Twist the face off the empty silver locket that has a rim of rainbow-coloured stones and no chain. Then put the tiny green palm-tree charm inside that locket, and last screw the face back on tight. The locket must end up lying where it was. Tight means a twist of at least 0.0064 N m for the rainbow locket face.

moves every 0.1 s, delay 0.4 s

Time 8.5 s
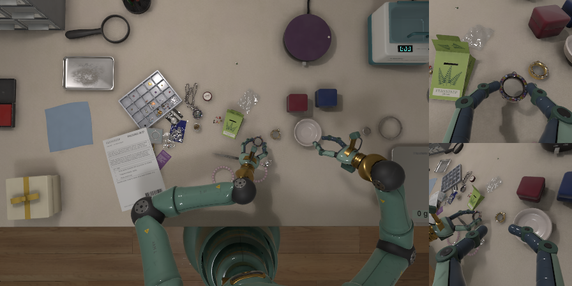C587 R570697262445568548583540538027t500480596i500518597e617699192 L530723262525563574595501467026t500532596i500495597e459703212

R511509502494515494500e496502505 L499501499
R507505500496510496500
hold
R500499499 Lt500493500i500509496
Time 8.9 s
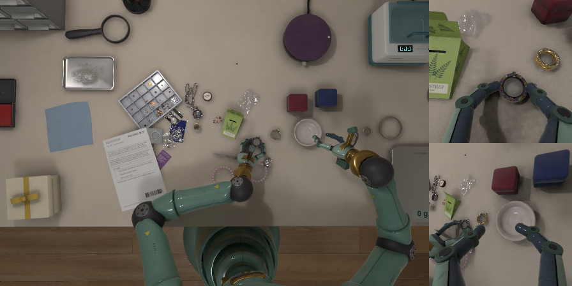C587 R574703265464579550593535513031t500479596i500520597e617698194 L530728262526563573594500466026t500532596i500495597e460706210

Lt500492500i500510495
Li500511495
Lt500491500
hold
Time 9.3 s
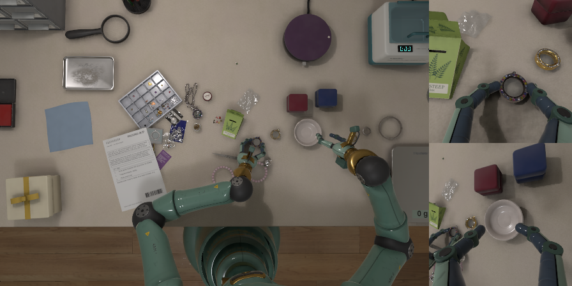C587 R576705265471582550595532503031t500479596i500520597e616698195 L530728262526562574594500466026t500532596i500495596e460706210

R499498498
hold
hold
hold
L499499499500500500500
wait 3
R493501499492515507500 Lt500495500i500507497
R487504498484531514500 L500498499t500499500i500501500
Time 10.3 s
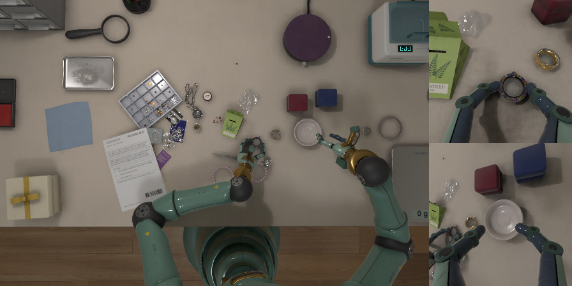C587 R576705265471582550595532503031t500479596i500520597e616698195 L530728262526563573594500466026t500532596i500495597e459706210

R481505498482538516500 L499492499t500502500i500498500
R478506498482539515500 L499482499t500504500i500496500
R474507498482540514500e479505518 L499470500500500501500t500508500i500489499
R471509497483540514500e487496518 L499462504499500501500t500516499i500468499
R470509497484541513500e492491518 L495462517499501500500t500514500i500466500
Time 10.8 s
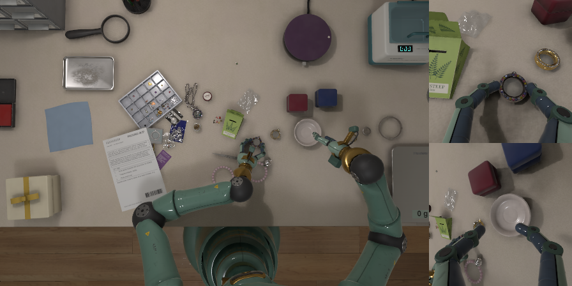C587 R571706264475586544583543464031t500479596i500520597e610702199 L530726262526563573594500466028t500533596i500494597e460706210

R470510497484542512500e489491519 L491468530498501500500
R471509497485542510500e485493519 L488477540498501501500t500501500
R473508497485543509500e485492519 L487484544t500495500
R474508497486543508500e487488519 L487487546499501500500t500493500
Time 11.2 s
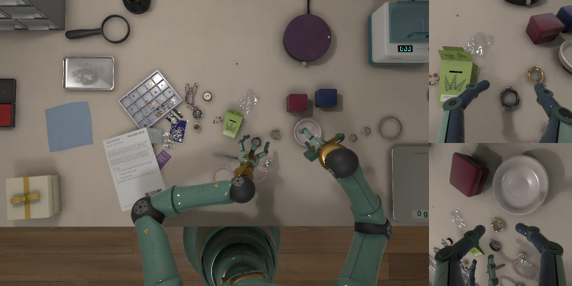C587 R560710263480592535536540416031t500479596i500520597e604701206 L529712265526564573594500466066t500548596i500470598e460700215

R476507498487544507500e486489517 L487489546498501500500
R479506498488544506500e483492515 L487490545498501501500
R480506498488544505500e484491515 L487490542499501501500
R482505498489545503500e485489515 L488491538499501500500
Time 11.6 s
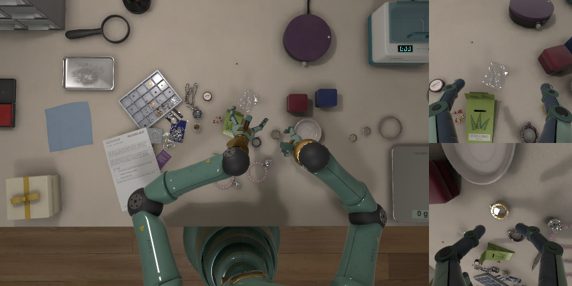C587 R548715262486596524474520406031t500479596i500520597e598697214 L524705284526566571594500465077t500545597i500458597e460692222

R485505498490545502500e486489513 L490492533499501500500
R487504498490545501500e486489512 L492493527498501501500
R489503499491545500500e484493510 L493494523
R491502499492545499500 L495495518499501501500
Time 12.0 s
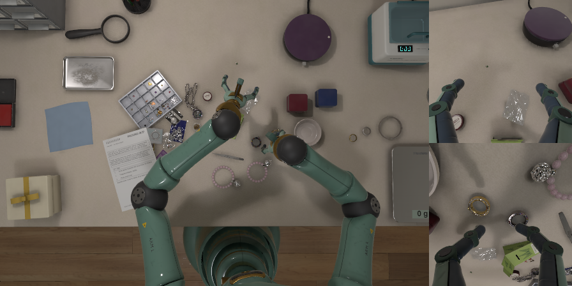C587 R540718262492599514420502440031t500479596i500520597e592693220 L519701303527568568593500463075t500543597i500457597e465684227

R492501499493542498500 L496496512499501501500
R495501499496527499500 L498497506
R498500498
R500499498500502500500
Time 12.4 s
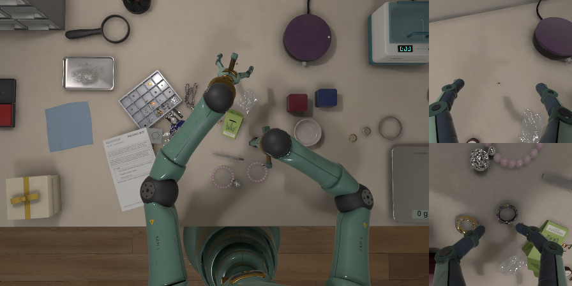C587 R535719262498600504400498502031t500479596i500520597e586691224 L516699314527570566592500462075t500543597i500457597e472678231

hold
hold
hold
hold
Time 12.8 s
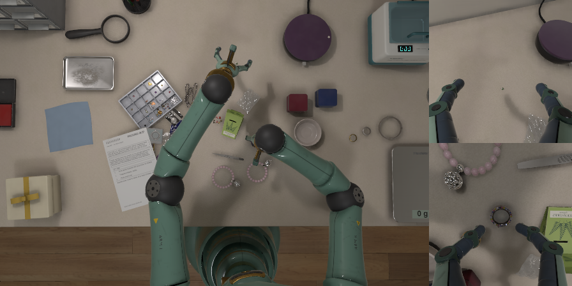C587 R533720261500600500404500526031t500479596i500520597e583692224 L515698316527570566592501461075t500543597i500457597e474676231

L500499497
hold
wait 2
L500499498t500501500
Lt500502500i500498500
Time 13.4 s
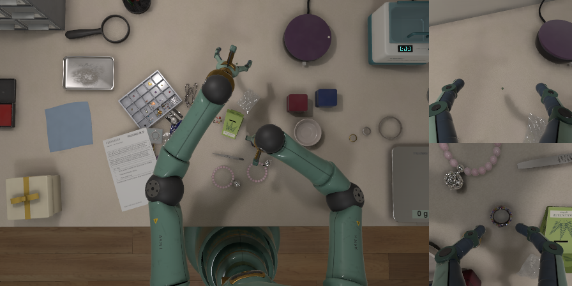C587 R533720261500600500404500527031t500479596i500520597e583692225 L515699316527570566592501462077t500544597i500456597e474677231

Lt500504500i500496500
Lt500505500i500494500
Lt500505500
Lt500503500
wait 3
R500508499500501500500
R499516499500502500500
R499515499500502500500
R500511499
R500506499500501500500
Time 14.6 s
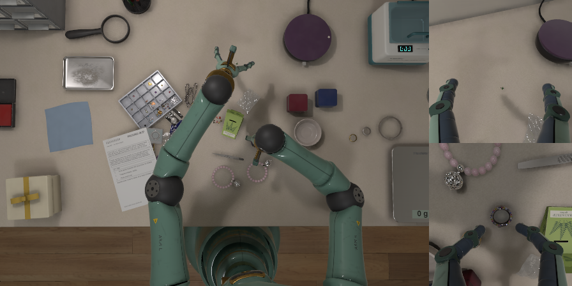C587 R533720261500600500404500527031t500479596i500520597e583692224 L515699316527570566592501462083t500550596i500451597e474677231

hold
hold
hold
Rt500505500i500495500
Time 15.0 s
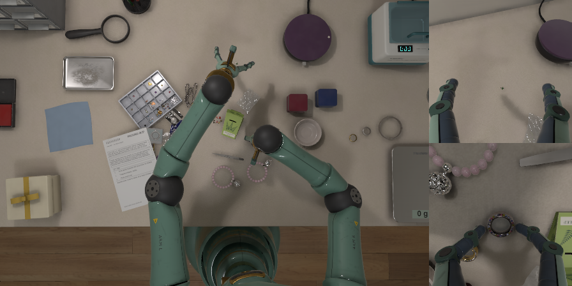C587 R533726261500600500404500529031t500479596i500520597e582694223 L515699316527570566592501462083t500550596i500451597e474677231

hold
Rt500505500i500495500
Rt500504499i500494498
Rt500509497i500485495
Rt500514495i500478491
hold
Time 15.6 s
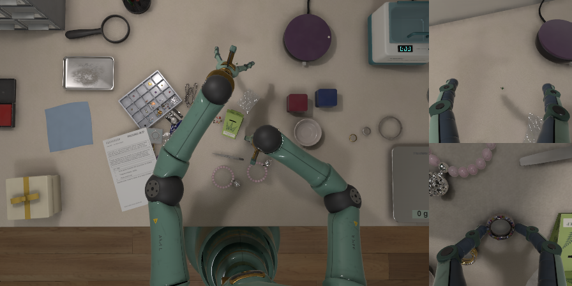C587 R533726261500600500404500529027t500481597i500519597e582694223 L515699316527570566592501462083t500550596i500451597e474677231

Rt500515494i500478491
Rt500508497i500487495
Rt500510497i500486495
Rt500511496i500484494
R501501499500499500500i500483493 Lt500492499i500510497
R501501499500496500500 Lt500488496i500512496
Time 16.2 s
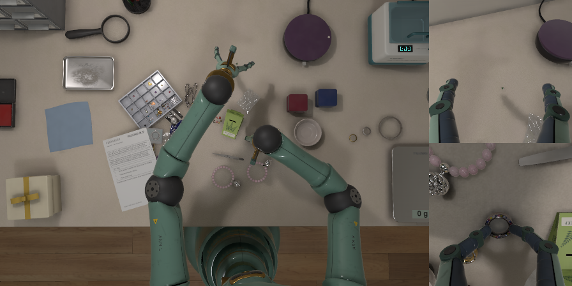C587 R533726262500600500404500529018t500485595i500514595e582694223 L515699316527570566592501462083t500550596i500451597e474677231

R501502499500493500500 Lt500489495i500511494
R501502499500490500500 Lt500490492i500512490
R501502499500479500500 Lt500486491i500511491
R500502499500461500500 Li500510493
R500502499500449500500 Lt500492496i500510497
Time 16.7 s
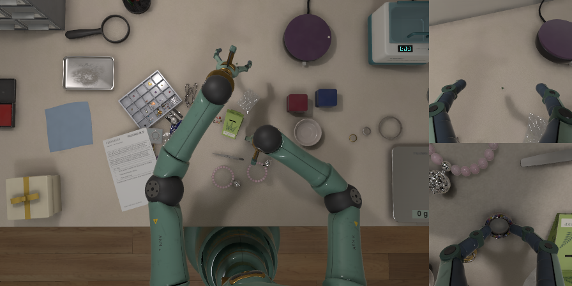C587 R533726262500600500403500524018t500485595i500514596e582694223 L515699316527570566592501462065t500539594i500463594e474677231

R501502499500445500500 Lt500492498i500510499
R501502499500445500500 Lt500489499i500510500
R501502500500445500500 Lt500489498i500502499
R501502500500445500500 Lt500496500i500503500
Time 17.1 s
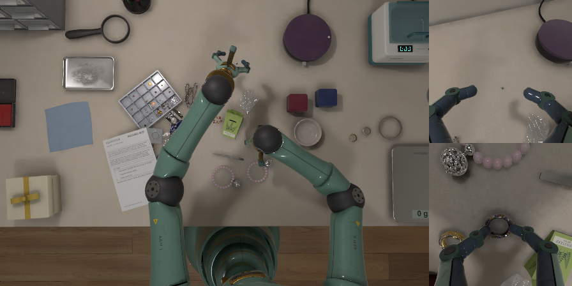C587 R533726261500600500403500474018t500485596i500514596e584691224 L515698315527570566592501462039t500525585i500476585e474677231

R500502499500445500500 Lt500501500i500504500
R500502499500445500500 Lt500502501
R500502499500444500500 Lt500499500
R500502499500444500500 Lt500500499
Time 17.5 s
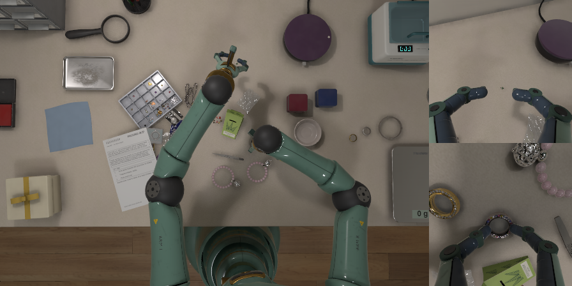C587 R533726261500600500452500412018t500485595i500514596e585687226 L515698315527570566592501462021t500514584i500483585e474677231

R500502499500445500500 Lt500497498i500506497
R500502499500445500500 Lt500499500i500502499
R500502499500445500500 Lt500497499i500505498
R500502499500444500500 Lt500499501i500498501
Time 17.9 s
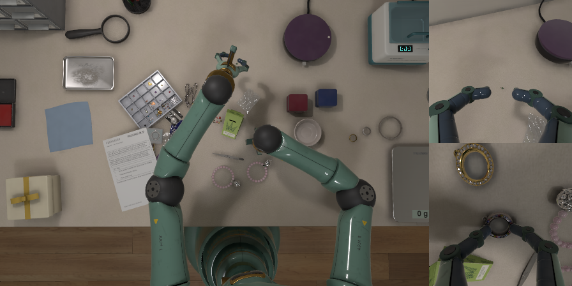C587 R533726262500600500531500405018t500485595i500514596e586684227 L515698316527570566592501462018t500515584i500487585e474677231

R500502499500444500500
R499502498500445500500
R499502498500445500500 Li500498501
R500502498500444500500
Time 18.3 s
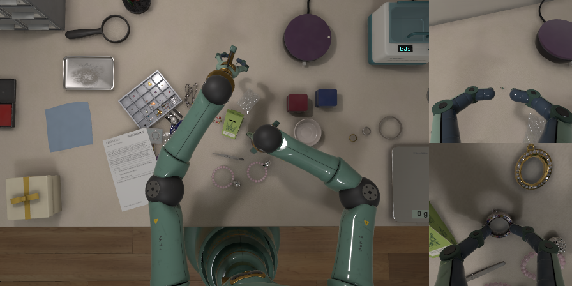C587 R533726262500600500590500456018t500485595i500514596e587681228 L515699316527570566592501462012t500513583i500491583e474677231

R500502498499444500500
R500502498499445500500
R500502498500445500500
R500502498500445500500
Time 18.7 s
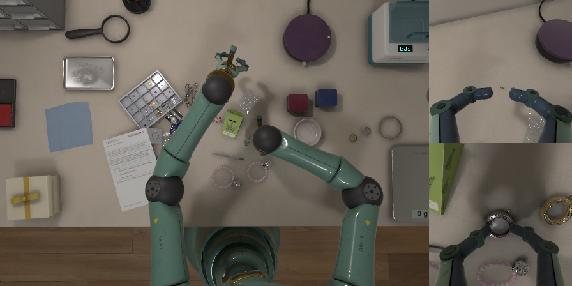C587 R533726262500600501594500535018t500485595i500514596e587678229 L515699316527570566592501462015t500513584i500488584e474677231

R500502498499444500500
R500502498499444500500
R501502498500445500500
R501502498500445500500
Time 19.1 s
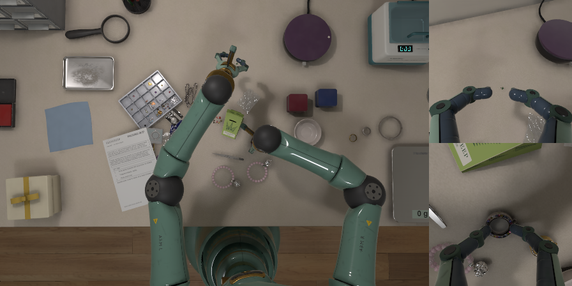C587 R533726262500600500539499592018t500485595i500514596e587676229 L515699316527570566592501462015t500513584i500487585e474677231

R501502498500445500500
R501502498500457500500
R501502498500478499500
hold
